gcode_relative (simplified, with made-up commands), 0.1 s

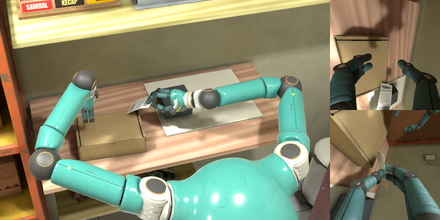R 553 79 1028, 60 71 -36, 24 26 93, 0, tips 0 -6 145, 12 6 147, -12 7 146. L 573 322 1042, 45 -5 -89, 89 -10 45, 58, tips 0 38 146, 12 -37 147, -12 -37 147. Base. Camera -741 518 2194, 70 -27 -66, -34 -94 2

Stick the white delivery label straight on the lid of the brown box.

T1 G91 G1 X-1.8 Y13.0 Z-0.5 A0.2 B-0.3 C5.1 S0.0
T2 G91 G1 X0.0 Y0.0 Z0.0 A0.0 B0.0 C0.0 S57.9
